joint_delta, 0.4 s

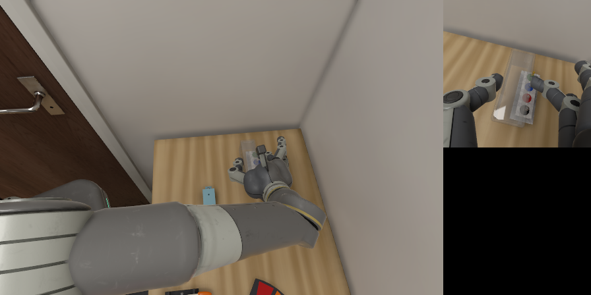R joints 50 29 33 109 21 73 -58, 577 11 117, 17 77 -61, 98 -16 6, 40, tips 0 -33 176, 30 96 176, 0 30 178, -30 96 176. Torso joints 594. Camera 354 -250 763, 22 45 -87, 90 -44 0

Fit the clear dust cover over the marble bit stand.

R462541492438490491531485t500512497i500499500m500482494r500499501
